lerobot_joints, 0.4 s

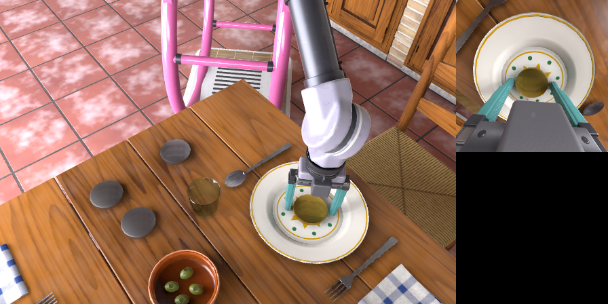R joints -29 77 -3 52 -12 59 10, 895 252 20, 0 0 -100, 0 -100 0, 80. Camera 1353 141 742, -62 -8 -78, -13 99 0
{"j1.pos": -28.5, "j2.pos": 77.3, "j3.pos": -3.1, "j4.pos": 51.9, "j5.pos": -12.1, "j6.pos": 59.4, "j7.pos": 9.5, "grip.pos": 100}

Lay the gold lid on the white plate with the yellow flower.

{"j1.pos": -28.6, "j2.pos": 75.3, "j3.pos": -3.1, "j4.pos": 53.3, "j5.pos": -12.3, "j6.pos": 60.1, "j7.pos": 9.3, "grip.pos": 100}
